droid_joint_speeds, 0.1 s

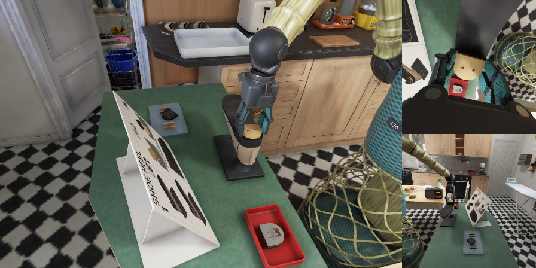R joints 149 1 26 101 -18 -52 123, 709 -11 194, 0 0 -100, -100 1 0, 59. Torso joints 493. Camera 972 512 636, -16 -75 -65, -98 19 3

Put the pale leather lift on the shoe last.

[-0.02, 0.00, -0.01, 0.00, 0.00, 0.02, -0.01, 0.60, -0.002]
